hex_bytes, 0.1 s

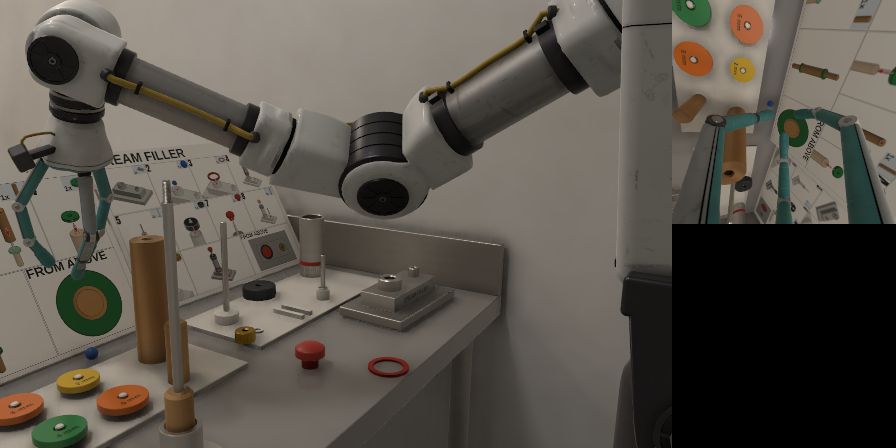R -348 218 761, -23 94 24, -61 -33 72, 36, tips 0 -24 200, 22 12 200, -22 13 200. Base. Camera 371, 0 22 98, 100 0 0

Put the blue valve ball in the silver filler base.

80E7E88EB85B7A9790D858007A181985D8358277A3834827800800800
